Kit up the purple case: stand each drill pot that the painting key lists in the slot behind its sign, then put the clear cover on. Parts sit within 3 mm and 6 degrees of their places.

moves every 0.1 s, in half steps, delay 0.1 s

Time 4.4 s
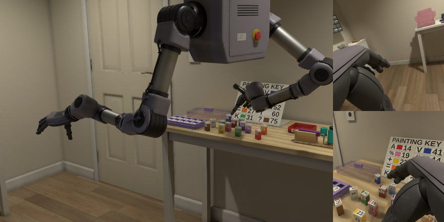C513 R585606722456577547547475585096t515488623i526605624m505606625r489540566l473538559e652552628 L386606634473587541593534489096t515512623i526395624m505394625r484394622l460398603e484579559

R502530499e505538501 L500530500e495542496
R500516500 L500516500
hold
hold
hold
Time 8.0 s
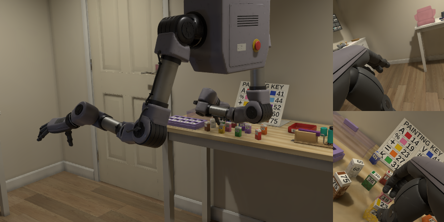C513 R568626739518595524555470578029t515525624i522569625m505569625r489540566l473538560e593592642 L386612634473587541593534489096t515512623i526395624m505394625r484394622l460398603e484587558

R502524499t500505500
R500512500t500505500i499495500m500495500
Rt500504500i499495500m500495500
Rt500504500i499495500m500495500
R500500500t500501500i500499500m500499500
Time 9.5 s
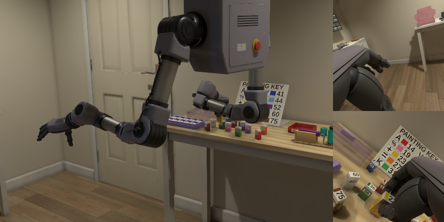C513 R565615743517595525556470577013t515532624i522561625m505560625r489541559l473538554e589593646 L386612634473587541593534489096t515512623i526395624m505394625r484394622l460398603e484587558

R438492586507500500500
R438498586508500502500r500501498l500501498
R436500587508502502500
R436498587508502502500
R434498589508500502500
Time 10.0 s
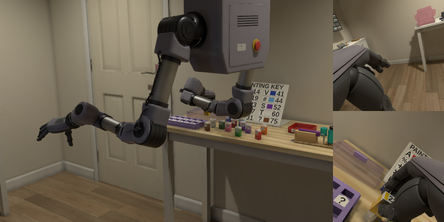C513 R550613764517594531557465574013t515532624i522561625m505560625r488542556l472539552e576592666 L386612634473587541593535489096t515512623i526395624m505394625r484394622l460398603e484587558

R436500587508500502500
R438504586507500503500
R438510584507500503500
R450524568507500503500
R463538548
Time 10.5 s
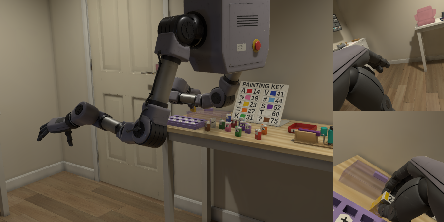C513 R533613787516592537558461571013t515532624i522561625m505560625r488542556l472539551e561582687 L386612634473587541593535489096t515512623i526395624m505394625r484394622l460398603e484587558

R480546526
R493540509
R502526499
R502512499
L500500500
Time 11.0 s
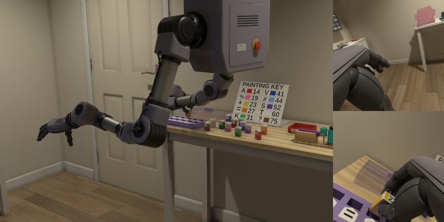C513 R528623794515591538559460571013t515532624i522561625m505560625r488542556l472539551e555577694 L386612634473587541593534489096t515512623i526395624m505394625r484394622l460398603e484587558

hold
hold
R500502500498500501500
R501506502494502506500
R504508502492502507500
R504506500
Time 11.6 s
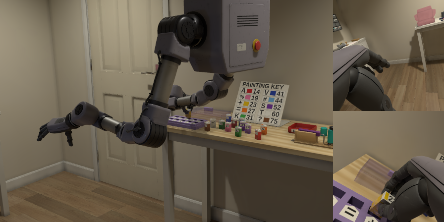C513 R528624794514592536560463571013t515532624i522561625m505560625r488542556l472539551e555576695 L386612634473587541593534489096t515512623i526395624m505394625r484394622l460398603e484587558

R502506496496500500500
R500508500491500501500
R500508507488500500500
R501510509487498501500
R500510507485498502500
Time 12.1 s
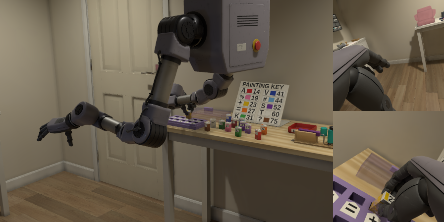C513 R529626795512595530561469573013t515532624i522560625m505560625r488542556l472539551e555575696 L386612634473587541593534489096t515512623i526395624m505394625r484394622l460398603e484587558

R500510507485500502500
R501508509487500501500
R500510507488500500500
R501510506488500500500
R500510504491500501500
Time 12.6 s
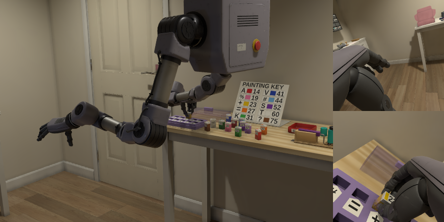C513 R529629796511598518560479577013t515532624i522560625m505560625r488542556l472539551e553571701 L386612634473587541593534489096t515512623i526395624m505394625r484394622l460398603e484587558

R502508503
R500504500
hold
hold
Rt501517495i499492498m500494498r500501500l500501500
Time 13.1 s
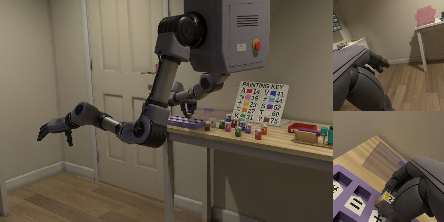C513 R529630797511598514560482578013t515532624i522560625m505560625r488542556l472539551e552569703 L386612634473587541593534489096t515512623i526395624m505394625r484394622l460398603e484587558

Rt500508498i500496499m500497499
R500498500t500499500i500500499m500499500r500499500l500499500
Ri500501500m500500499r500499500l500499500
R500498500i500501500m500501500
Rt500500499i500501500
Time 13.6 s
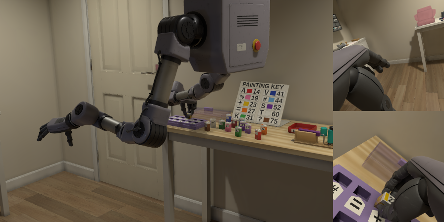C513 R529630797511598514560482578016t515530625i522561625m505561625r488542556l472539551e552569703 L386612634473587541593534489096t515512623i526395624m505394625r484394622l460398603e484587558

R498492501t500499500i500502500m500502500
R500474500t500495500i500505500m500506500r500500501l500500501
R502456496t500494500i501506500m500507500r500499505l500499504
R512454477499506498500t500496500m500505500r500499506l500499505
R522464452501514497500r500499505l500499505
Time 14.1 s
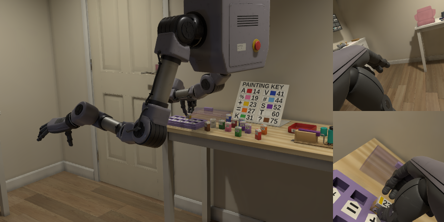C513 R529625796511598515560482578026t515526624i522566625m505567625r488542557l473539553e553571702 L386612634473587541593534489096t515512623i526395624m505394625r484394622l460398603e484587558

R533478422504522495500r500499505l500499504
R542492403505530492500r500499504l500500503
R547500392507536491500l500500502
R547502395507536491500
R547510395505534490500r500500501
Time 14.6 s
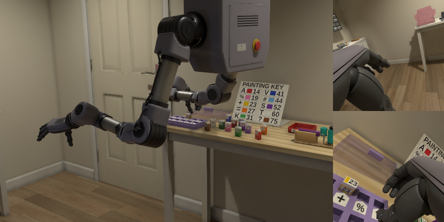C513 R538619777518597515574477563029t515524624i522569625m505569625r489540565l473538559e559581687 L386612634473587541593534489096t515512623i526395624m505394625r484394622l460398603e484587558

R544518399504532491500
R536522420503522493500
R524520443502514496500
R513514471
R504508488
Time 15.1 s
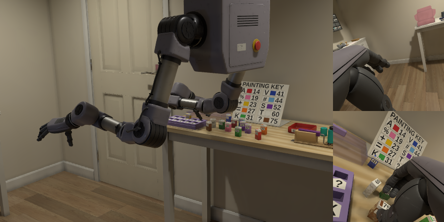C513 R548623754526595514585470544029t515524624i522569625m505569625r489540566l473538559e563588672 L386612634473587541593534489096t515512623i526395624m505394625r484394622l460398603e484587558

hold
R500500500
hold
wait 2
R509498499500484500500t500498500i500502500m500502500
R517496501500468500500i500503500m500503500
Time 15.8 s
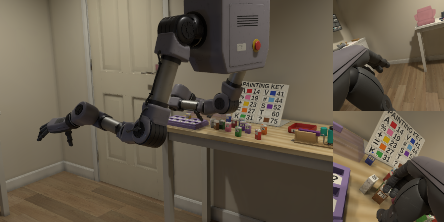C513 R549624753527595514585470543029t515524624i522569625m505569625r489540566l473538559e564588671 L386612634473587541593534489096t515512623i526395624m505394625r484394622l460398603e484587558

R521496499502460499500t500498500
R519496500502460499500
R516498500502460499500
R517498501502460499500
R516498500502460499500
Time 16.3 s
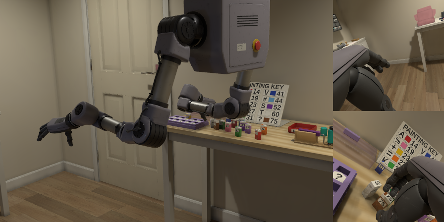C513 R553623753521595522567469568034t515522624i523571625m505572625r489540566l473538559e575592661 L386612634473587541593534489096t515512623i526395624m505394625r484394622l460398603e484587558

R514498501503460501500
R514500501503460501500
R514500501502460499500
R514500501502460499500
R515500502503460501500
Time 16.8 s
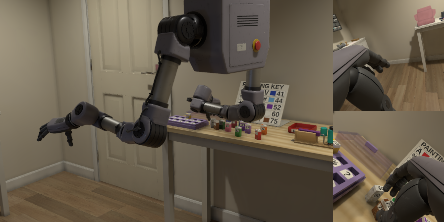C513 R557622754513595530538468587034t515522624i523571625m505572625r489540566l473538559e590593653 L386612634473587541593534489096t515512623i526395624m505394625r484394622l460398603e484587558

R517500501503460501500
R517502501502460499500
R515502502502460499500
R515502502500462500500
R517502501500462500500
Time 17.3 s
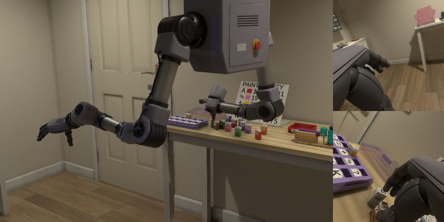C513 R560623755501594534504466594034t515522624i523571625m505572625r489540566l473538559e609591651 L386612634473587541593534489096t515512623i526395624m505394625r484394622l460398603e484587558

R520504502503460501500
R521506504503462501500
R521504504500468500500
R513502502500480500500
R505502501
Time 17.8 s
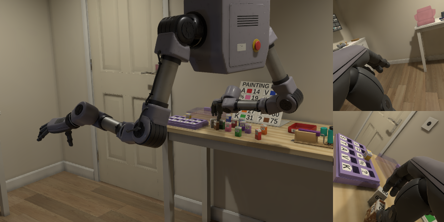C513 R565624755490594534473465590034t515522624i523571625m505572625r489540566l473538559e631583657 L386612634473587541593534489096t515512623i526395624m505394625r484394622l460398603e484587558

R500502500
hold
hold
R499514505t500498500i500502500m500502500
R495528510
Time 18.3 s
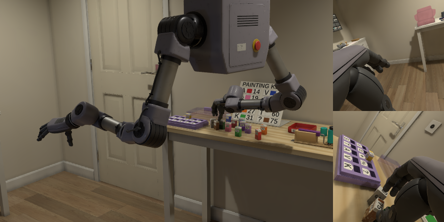C513 R565624755489594533470465589034t515522624i523571625m505572625r489540566l473538559e634581658 L386612634473587541593534489096t515512623i526395624m505394625r484394622l460398603e484587558

R495534510
R497532507t500503500i500499500m500498500
R499528503t500505500i500496500m500495500
R499518503t500505500
Rt500505500i500496500m500495500
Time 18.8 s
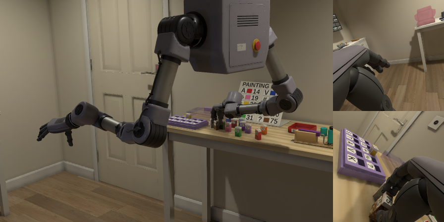C513 R565631757489594533470465589033t515523624i523572625m505571625r489540566l473538559e629584658 L386612634473587541593534489096t515512623i526395624m505394625r484394622l460398603e484587558

R500504500t500504500i500496500m500495500
Rt500499500i500496500m500499500
Rt501504499i500499500m500498499
Rt501511497i500497499m500496498r500500498l500500498
R502498499t502517495i500494498m500493497r500500497
